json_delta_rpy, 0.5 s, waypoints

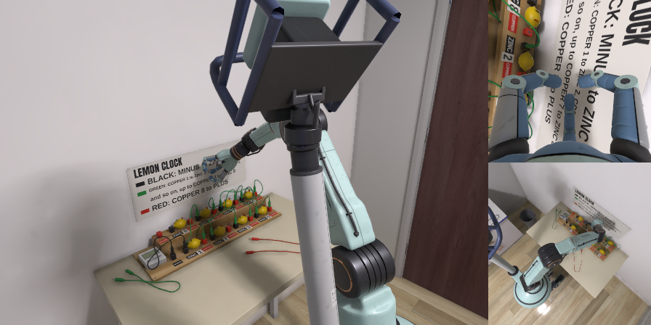R 654 -34 253, 64 47 -61, 76 -25 60, 28, tips 0 -22 132, 19 11 132, -20 11 132. Base. Camera -300 563 697, 72 -60 -34, -65 -76 -4

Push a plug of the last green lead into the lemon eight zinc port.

{"arm": {"position": {"x": 4.8, "y": 133.7, "z": -6.3}, "rotation": {"roll": 19.6, "pitch": 26.8, "yaw": -9.8}, "thumb": {"thumb_x": 0.0, "thumb_y": 0.1, "thumb_z": 0.0}, "index": {"index_x": 0.1, "index_y": -0.2, "index_z": -0.2}, "middle": {"middle_x": 0.0, "middle_y": -0.1, "middle_z": 0.1}}}
